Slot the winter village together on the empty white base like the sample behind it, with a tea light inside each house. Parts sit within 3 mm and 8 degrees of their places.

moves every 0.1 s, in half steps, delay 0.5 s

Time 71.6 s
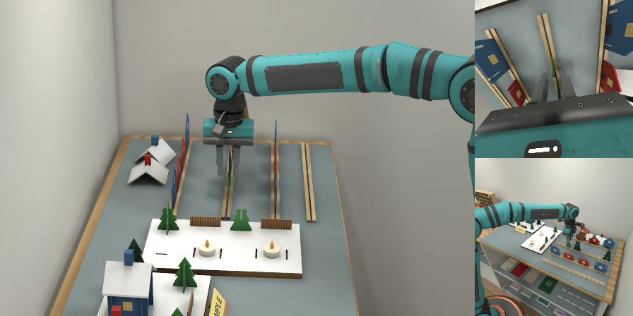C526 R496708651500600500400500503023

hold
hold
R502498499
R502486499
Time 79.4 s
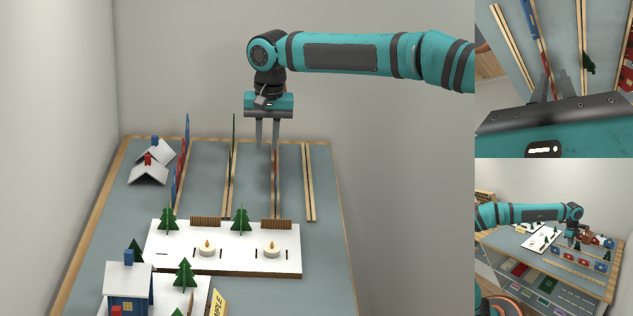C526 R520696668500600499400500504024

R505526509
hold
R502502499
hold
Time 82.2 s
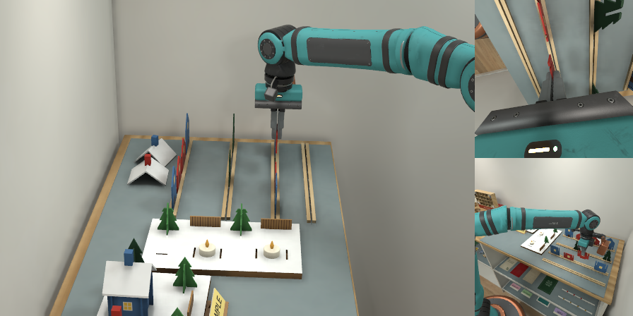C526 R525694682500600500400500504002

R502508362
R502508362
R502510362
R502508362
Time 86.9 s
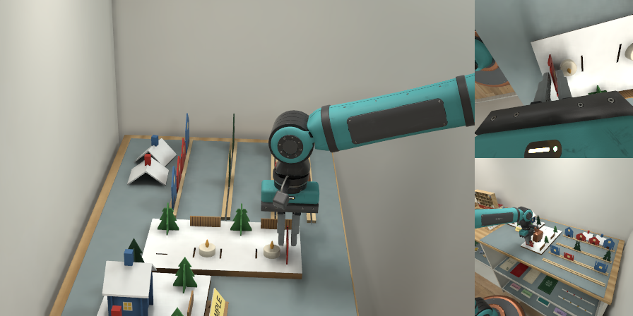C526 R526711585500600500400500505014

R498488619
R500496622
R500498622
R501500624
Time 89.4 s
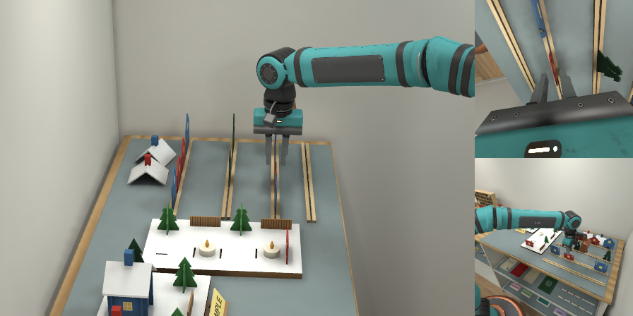C526 R524707662500600500400500505024

hold
R503498498501500502476
hold
hold
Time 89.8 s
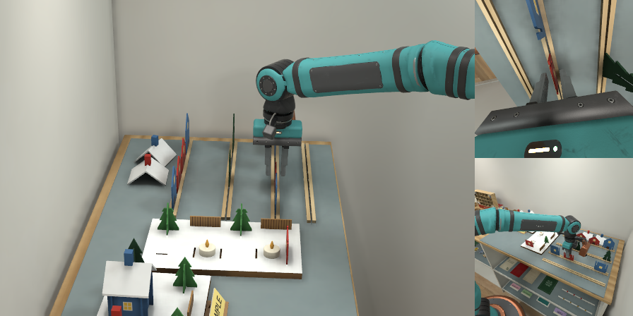C526 R524713662500600500400500505024

hold
R502492499
R502466499
R502432499
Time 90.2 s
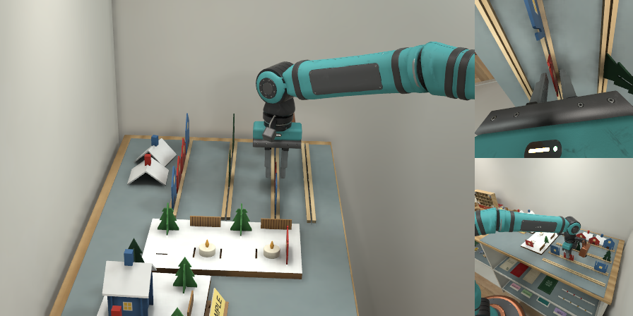C526 R524714663500600500400500505005

R502396499
R501376494
R496384470
R491408440
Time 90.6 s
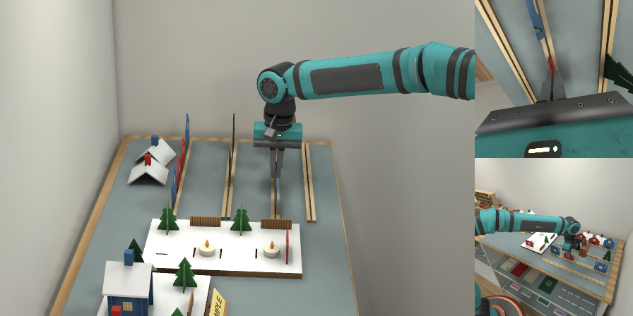C526 R524713663499600500400499505002

R486448408
R483482388
R479508379
R478518377
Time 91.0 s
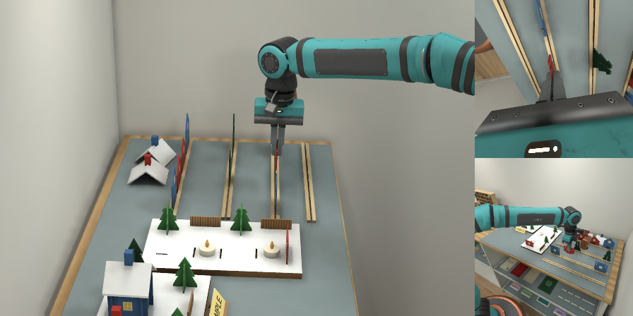C526 R524694661499600500400499505002

R478520377
R480520376
R480522376
R480522376
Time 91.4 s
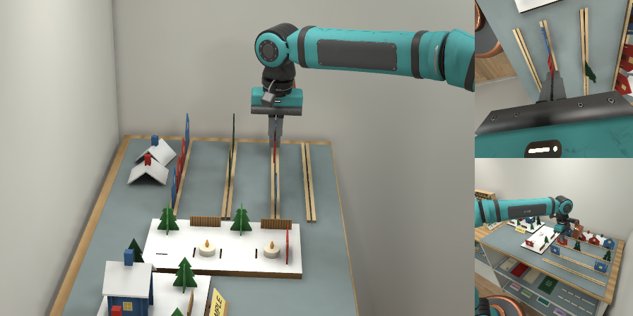C526 R521688644500600501400500505002

R478522377
R481522378
R479526379
R480532383
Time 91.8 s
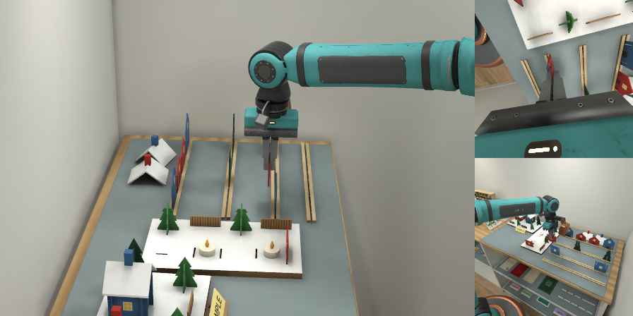C526 R517692622500600501400500505002

R482544403
R488550427
R494552457
R498544478
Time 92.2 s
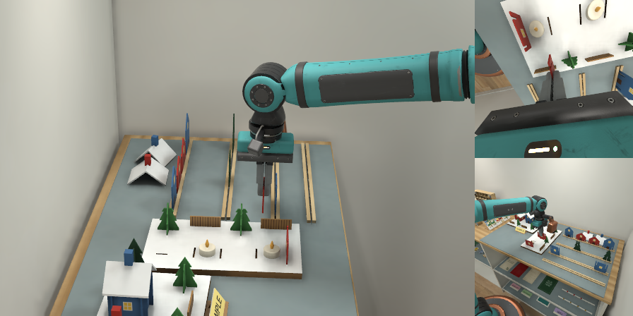C526 R513697601500600501400500505002

R500528493
hold
hold
R502498499
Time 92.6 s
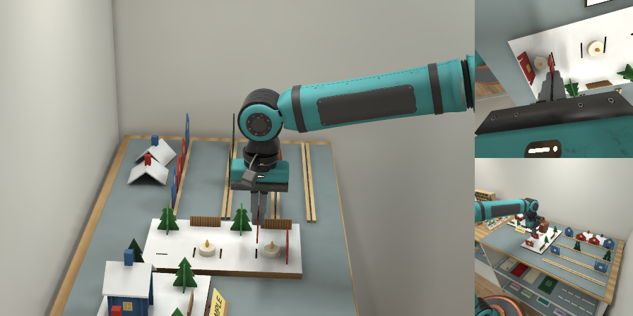C526 R511705587500600501400500505002

hold
hold
R502502499
R502506499
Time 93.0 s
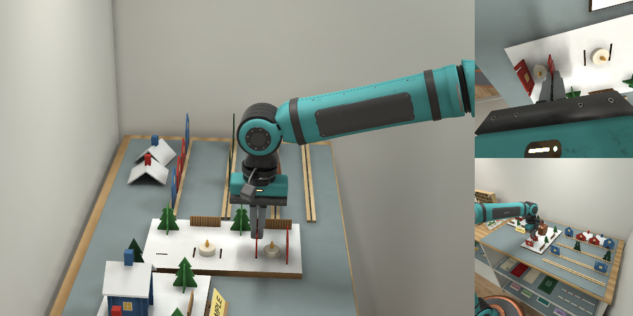C526 R511709586499600500400499505002

R503508498
R503508498
R504508500
R503508501
R503508501
R502508499
R502504499
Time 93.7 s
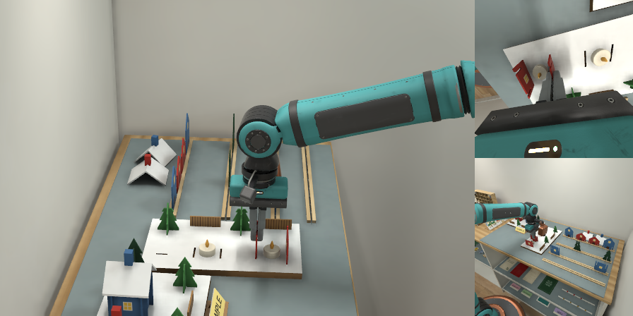C526 R511710586499600500400499505002

hold
hold
R502500499500500500512
hold
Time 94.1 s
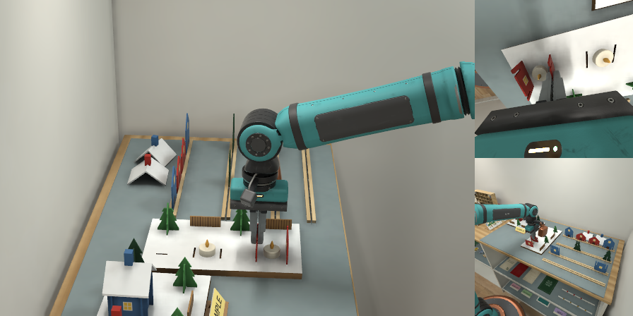C526 R511712586499600500400499505002

hold
hold
R502480499
R502454499
R496426512
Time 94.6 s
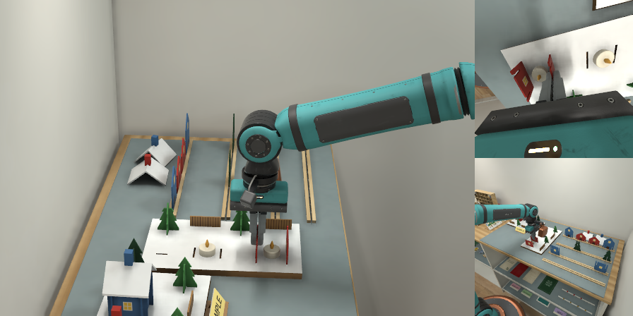C526 R511713586499600500400499505011

R485414533
R468422562
R454444585
R447466601500500500510
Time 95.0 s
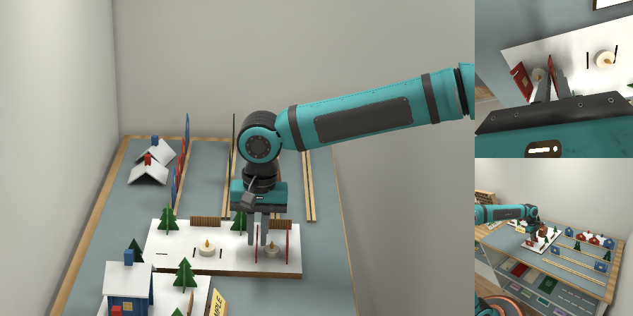C526 R511711586500600500400500505014

R442482608
R443488610
R443490610
R443490610
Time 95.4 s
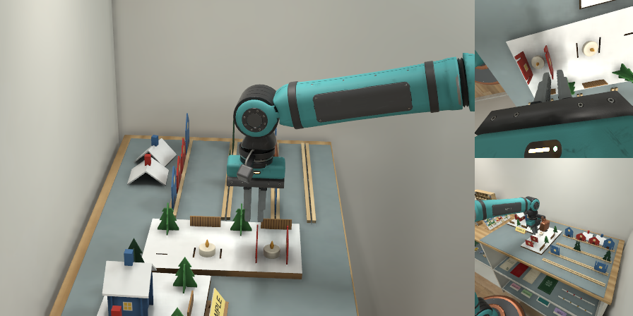C526 R507698593499600500400499505014

R442490608
R442490608
R442490608
R442490608
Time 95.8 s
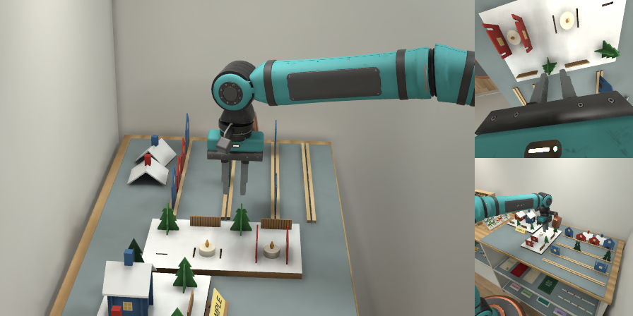C526 R497695611500600499400500505024

R442490608
R442492608
R442494608
R447504601
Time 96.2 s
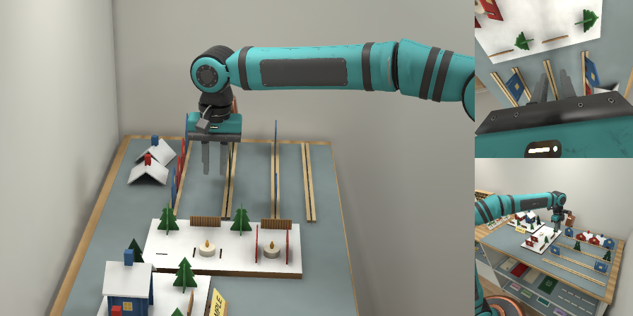C526 R486693631500600499400500505024

R455518584
R470530558
R483536534
R494530513
